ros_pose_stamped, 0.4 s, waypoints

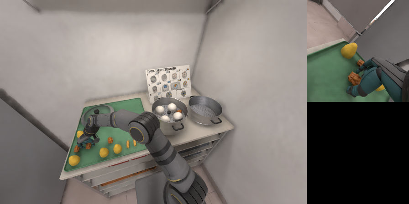R 412 431 18, 0 0 -100, 0 100 0, 28, tips 12 12 105, 13 67 106, 6 37 62. Base. Camera 21 136 617, 73 -21 -65, -27 -96 0
pose: {position: {x: 0.4124, y: 0.4308, z: 0.0184}, orientation: {x: -0.001, y: -1.000, z: 0.000, w: 0.000}}
gripper: {position: 0.0276}
thumb: {thumb_x: 0.0124, thumb_y: 0.0119, thumb_z: 0.1047}
index: {index_x: 0.0127, index_y: 0.0672, index_z: 0.1058}
middle: {middle_x: 0.0055, middle_y: 0.0368, middle_z: 0.0624}
base: {forward: 0.0000, left: 0.0000, turn_left: 0.000}

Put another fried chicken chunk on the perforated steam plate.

pose: {position: {x: 0.4124, y: 0.4308, z: 0.0185}, orientation: {x: -0.001, y: -1.000, z: 0.000, w: 0.000}}
gripper: {position: 0.0174}
thumb: {thumb_x: 0.0124, thumb_y: 0.0189, thumb_z: 0.1047}
index: {index_x: 0.0127, index_y: 0.0599, index_z: 0.1058}
middle: {middle_x: 0.0055, middle_y: 0.0369, middle_z: 0.0625}
base: {forward: 0.0000, left: 0.0001, turn_left: 0.000}
